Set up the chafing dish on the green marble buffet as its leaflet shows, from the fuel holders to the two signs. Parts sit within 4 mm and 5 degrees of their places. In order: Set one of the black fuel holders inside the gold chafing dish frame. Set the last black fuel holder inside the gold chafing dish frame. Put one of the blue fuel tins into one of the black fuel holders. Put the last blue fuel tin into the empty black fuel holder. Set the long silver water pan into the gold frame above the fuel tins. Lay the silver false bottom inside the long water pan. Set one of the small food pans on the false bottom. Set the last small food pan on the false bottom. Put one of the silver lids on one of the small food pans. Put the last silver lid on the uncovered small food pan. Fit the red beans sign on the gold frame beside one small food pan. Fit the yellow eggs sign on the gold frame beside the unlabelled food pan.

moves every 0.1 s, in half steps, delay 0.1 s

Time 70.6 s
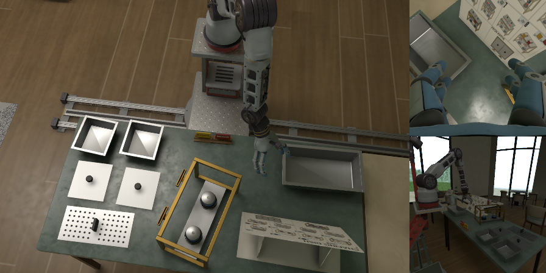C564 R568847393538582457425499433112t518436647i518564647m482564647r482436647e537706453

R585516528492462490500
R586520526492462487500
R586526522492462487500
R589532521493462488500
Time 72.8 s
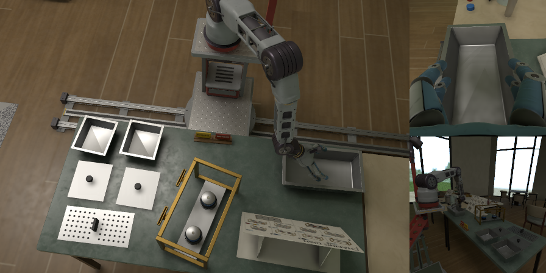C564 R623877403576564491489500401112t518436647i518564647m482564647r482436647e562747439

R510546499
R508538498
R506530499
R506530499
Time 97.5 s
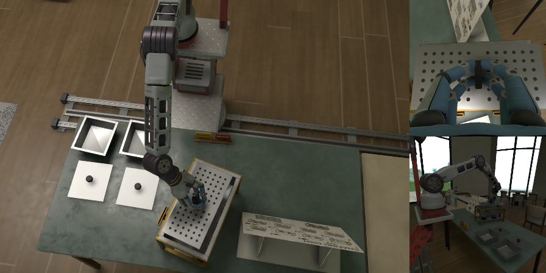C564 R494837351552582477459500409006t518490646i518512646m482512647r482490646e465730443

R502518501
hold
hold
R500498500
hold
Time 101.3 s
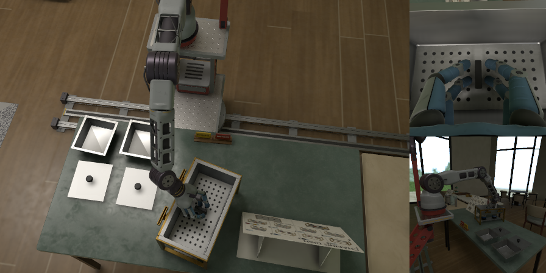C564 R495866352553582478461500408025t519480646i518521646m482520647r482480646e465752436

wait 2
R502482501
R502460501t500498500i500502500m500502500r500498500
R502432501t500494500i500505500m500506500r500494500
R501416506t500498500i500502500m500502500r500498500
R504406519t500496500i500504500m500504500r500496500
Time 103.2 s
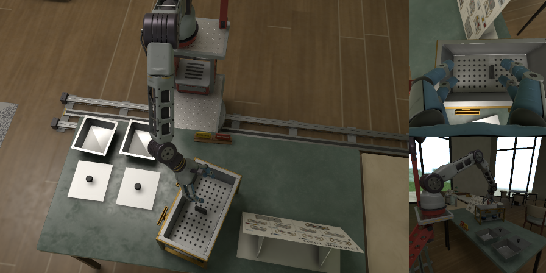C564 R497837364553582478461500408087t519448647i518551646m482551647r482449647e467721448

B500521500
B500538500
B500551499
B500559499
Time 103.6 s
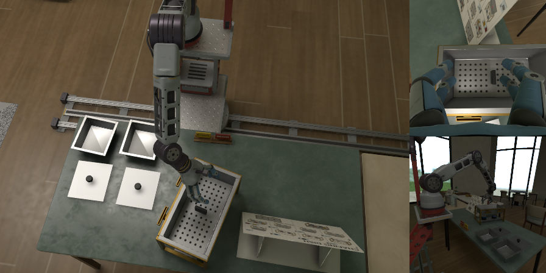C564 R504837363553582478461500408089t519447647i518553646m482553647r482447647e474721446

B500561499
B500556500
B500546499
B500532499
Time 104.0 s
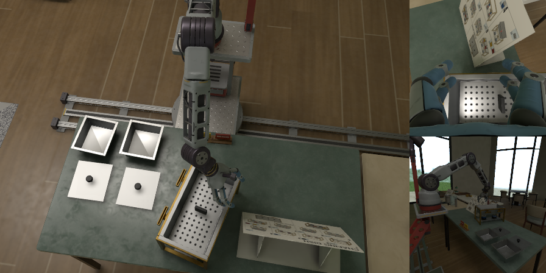C564 R527837360553582478461500408089t519447647i518553646m482553647r482447647e497721443

B500516500
hold
hold
hold
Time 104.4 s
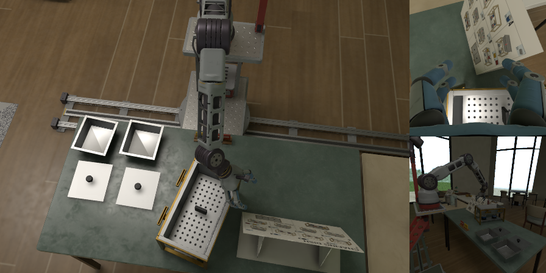C564 R536837358553582478461500408089t519447647i518553646m482553647r482447647e506721442

hold
hold
R488484507500508500500
R474468514500516500500
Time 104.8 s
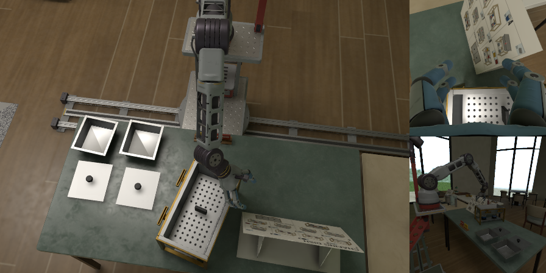C564 R535837358553582478461500408089t519447647i518553646m482553647r482447647e505721442

R456454526500526500500
R446458534500532500500
R438468542500538500500
R435482546502540501500
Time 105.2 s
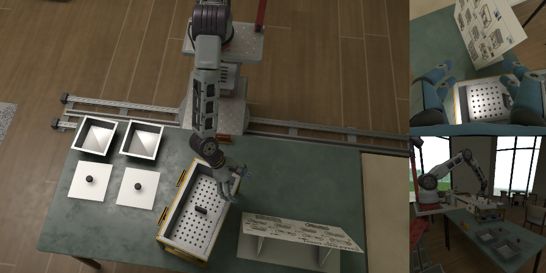C564 R527830363549582469447500415089t519447647i518553646m482553647r482447647e503711449

R437496551503540502500
R438506557505538503500
R442520565509538504500
R446528570516536506500
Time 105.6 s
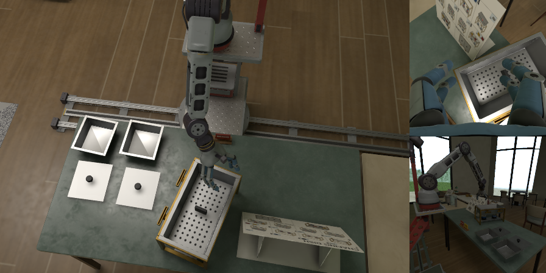C564 R514828373538583458426500433089t519447647i518553646m482553647r482447647e499702457

R450534575519534508500
R450536575522532510500
R449536572521532512500
R446534565519532515500
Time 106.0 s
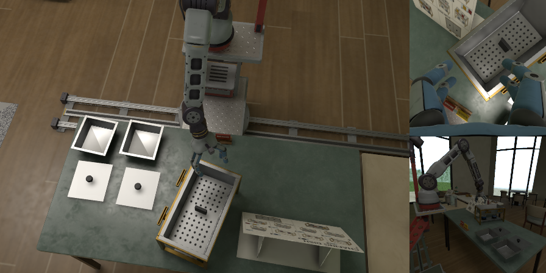C564 R503834387524589461411503454089t519447647i518553646m482553647r482447647e497698461

R445530557515532517500
R444524544511532519500
R457514529506526516500
R469506513501518510500
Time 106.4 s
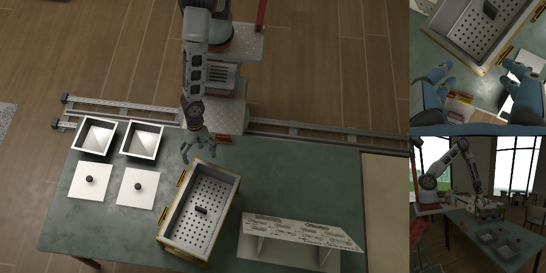C564 R492840399506594468403497475089t519447647i518553646m482553647r482447647e496697462

R478504507497514508500
R478504507497512508500
R478504507497512508500
R472500505493516507500
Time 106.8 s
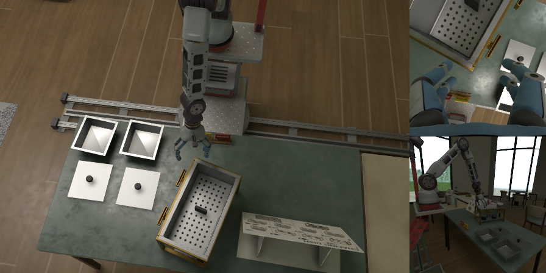C564 R486841401496594467401490486089t519447647i518553646m482553647r482447647e496697463

R471498500486522507500
R472494498479526505500
R478502485476530500500
R489498495476530493500
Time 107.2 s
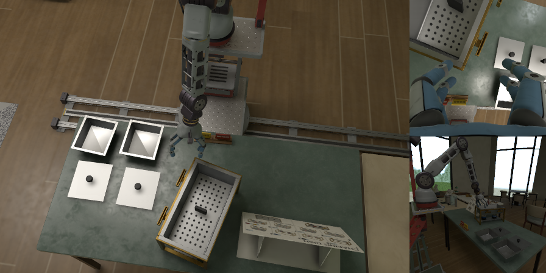C564 R480841401486591462401485500089t519447647i518553646m482553647r482447647e496697463

R497498508479530488500
R496508509483532486500
R490514522488536485500
R487514523493532488500
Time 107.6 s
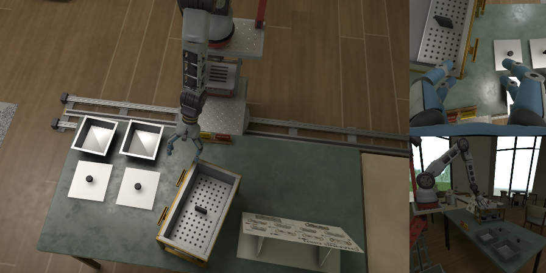C564 R478841401482586452403493523089t519447647i518553646m482553647r482447647e496698463

R490510515497520493500
hold
hold
hold
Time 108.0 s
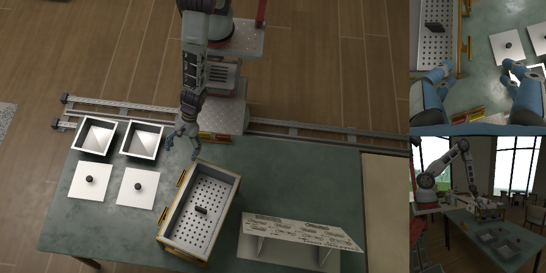C564 R476843404480586452407499538089t519447647i518553646m482553647r482447647e495698462

R487508513500514500500
R472516527499530497500
R462520535499540497500
R459520535499542497500
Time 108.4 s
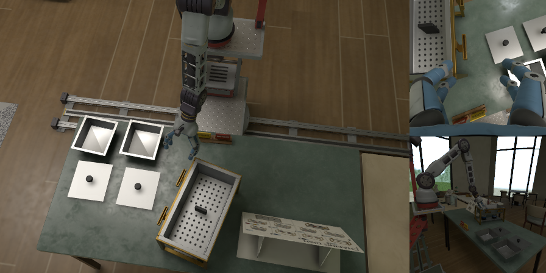C564 R474844407476586454411500546089t519447647i518553646m482553647r482447647e494699461

R459520535501540498500
R457520536503540499500
R455520538503540499500
R454520536501540498500
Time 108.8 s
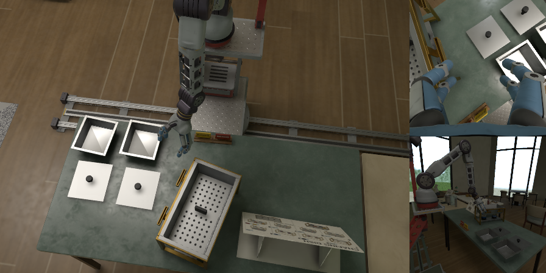C564 R465848414466586463428501569089t519447647i518553646m482553647r482447647e492702459

R453522538501540498500
R453522538503540499500
R453524538503540499500
R453528538501540498500
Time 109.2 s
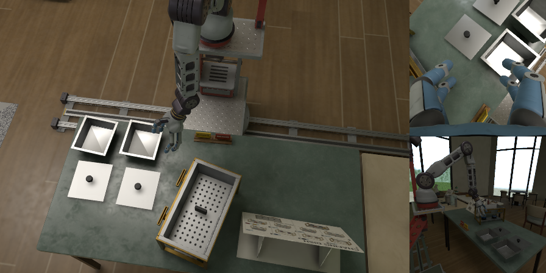C564 R455852422458587475450501587089t519447647i518553646m482553647r482447647e488705458

R450532539500540500500
R450534539500540500500
R448538537501540498500
R447542536501540498500
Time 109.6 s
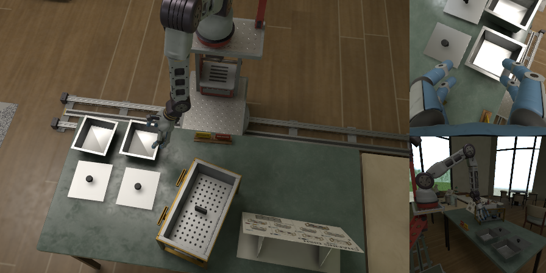C564 R445859431453587488476501597089t519447647i518553646m482553647r482447647e481711455

R445548535501540498500
R448554530501538498500
R454556525501532498500
R463552519500528500500
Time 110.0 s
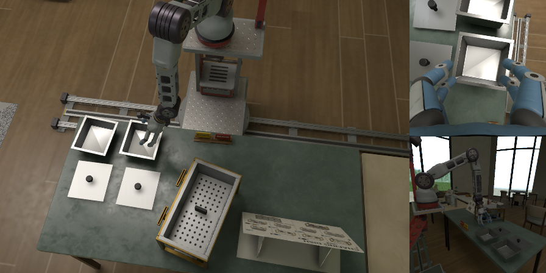C564 R435868438453588502504500600089t519447647i518553646m482553647r482447647e472720453

R473542511500520500500
R482532505500514500500
R492518502
hold
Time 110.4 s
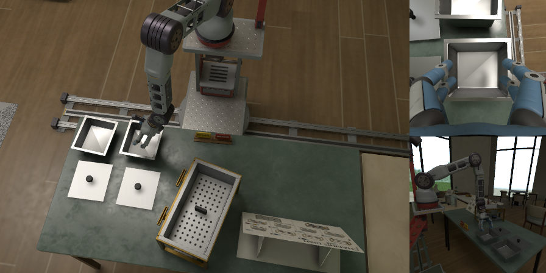C564 R429877441454588509520500598089t519447647i518553646m482553647r482447647e466729451

hold
hold
hold
R496518499
R494538498
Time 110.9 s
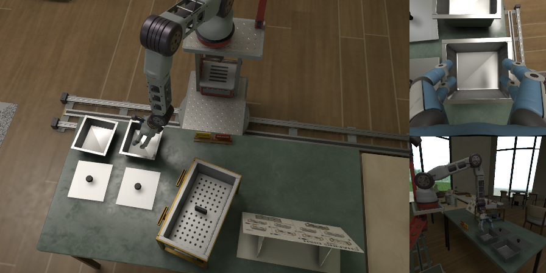C564 R428878441454588510520500598089t519447647i518553646m482553647r482447647e465729451

R493554500
R494554501
R493546503
R496536499
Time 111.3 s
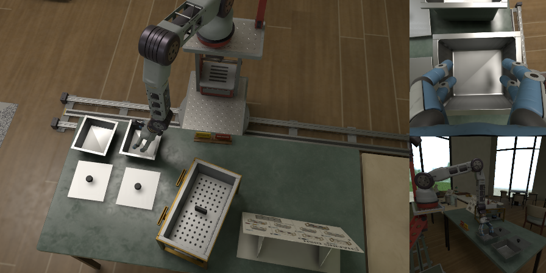C564 R427888441454588510520500598089t519447647i518553646m482553647r482447647e463738448

R497528501
R497528501
R496526499
R497526501
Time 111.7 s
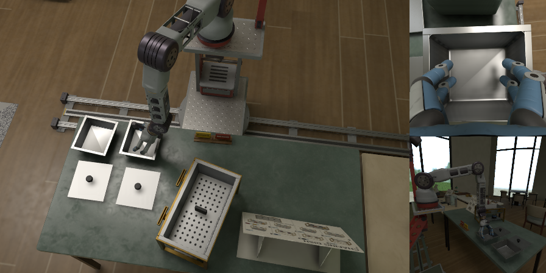C564 R426894441454588510520500598089t519447647i518553646m482553647r482447647e461744447

R498516499
hold
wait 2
Rt500499500i500501500m500501500r500499500
Rt500493501i500507501m500507501r500493501
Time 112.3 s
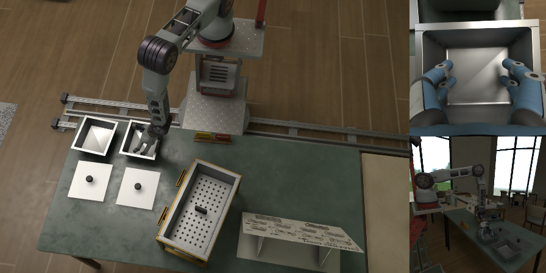C564 R426897441454588510520500598089t519447647i518553646m482553647r482447647e461748446

Rt500488501i500514501m500514500r500486501
Rt500484500i500518500m500518499r500482500
Rt500485499i500514499m500514499r500486499
hold
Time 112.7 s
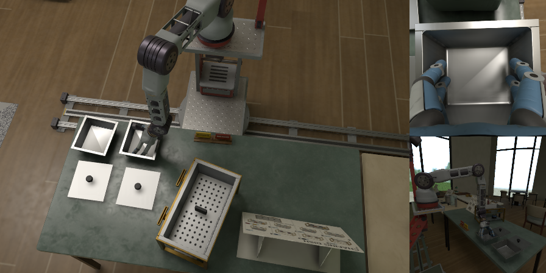C564 R426897441454588509520500598119t519433648i518567648m482566648r482434648e461748446

Rt500492498i500507498m500509498r500491497
Rt500492497i500509498m500511497r500489497
Rt500491497i500511497m500513496r500488496
R499500502t500490496i500512496m500514495r500487495
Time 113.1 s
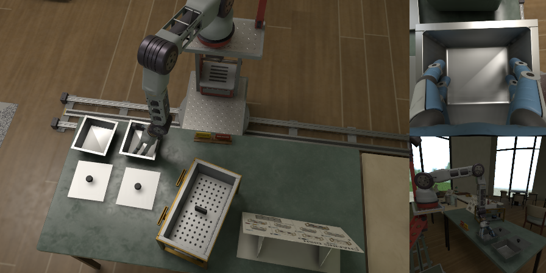C564 R426897441454588510520500598119t519432648i518567649m482565650r482434649e461748446

R500484500t500489495i500513494m500516493r500485494
R500462500500498500500t500488495i500515494m500518493r500484494
R504432491500492500500t500488495i500516493m500520492r500483493
R510416482500486500500t500487495i500518493m500522491r500482492
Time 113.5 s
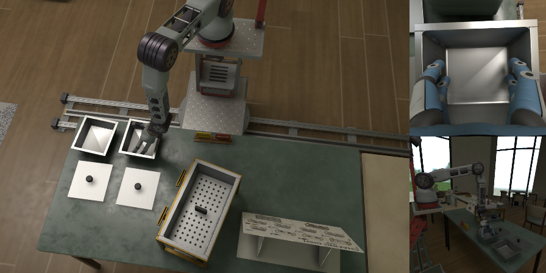C564 R426892441454588509519500598119t518431648i518566649m482565650r482433650e461745447

R520408467500480500500i500519492m500523490r500480491
R526408457500478500500i500521491m500524488r500479490
R532412445500476500500i500522490m500526487r500477489
R536420435500474500500i500523489m500527486r500476488
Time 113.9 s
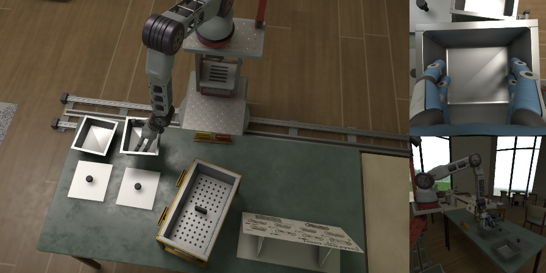C564 R430874434453588502505500600119t518432648i518567649m482566650r482434649e467728450

R539430428500472500500i500523488m500528485r500474487
R542434423500470500500t500486494i500524488m500529485r500472487
R545438422500468500500i500525487m500530484r500470486
R546442420500468500500t500485494i500526487m500531484r500469485
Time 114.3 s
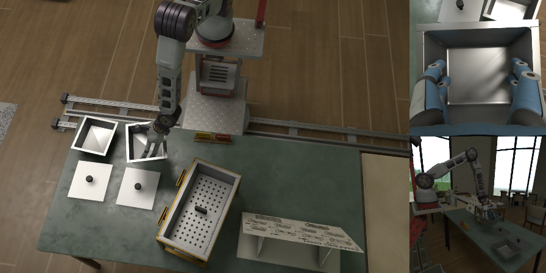C564 R438860419454588493485500599119t518433648i518568648m482567648r482435649e477716453

R547446419500468500500i500527486m500533483r500467483
R547448416501466498500i500528486m500534483r500465482
R550452415501466498500t500485494i500529485m500535481r500464480
R550456415501466498500m500535480r500462479
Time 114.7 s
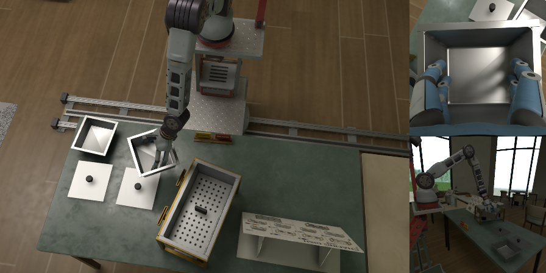C564 R447849402457589483462499593119t518434648i518569648m482568649r482436651e486710454

R549458413500466500500i500530484m500536479r500460476
R541460410496466502500i500530483m500537478r500458474
R532460406488470507500t500484494i500531482r500457472
R520460405482472509500m500537476r500457473
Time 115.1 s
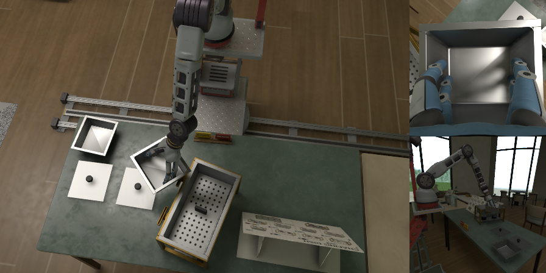C564 R457841383461588472442500581119t519435648i518570650m482569649r482437652e492708454

R520460405476476508500i500532479m500538475r500458474
R526464411473476501500t500484495m500539474r500460475
R542470420475476495500i500532478m500539473r500460476
R550478433479478488500i500530479m500537475r500461477
